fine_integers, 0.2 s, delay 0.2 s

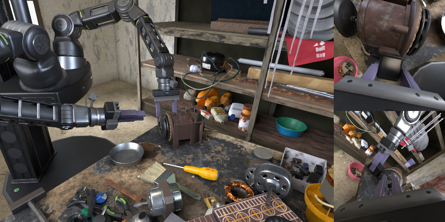R 414 -215 110, 91 36 -19, 33 -37 87, 13. L 525 -123 29, 4 -26 -96, -99 -13 0, 58. Camera 439 -937 496, 9 89 -45, 100 -9 2
41413,-21486,10962,15848,14256,16407,1301,52504,-12347,2905,22234,-19419,3007,5813

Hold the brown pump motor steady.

41804,-19634,8794,20899,5675,21552,1301,52472,-9893,2934,19670,-21726,2510,4805
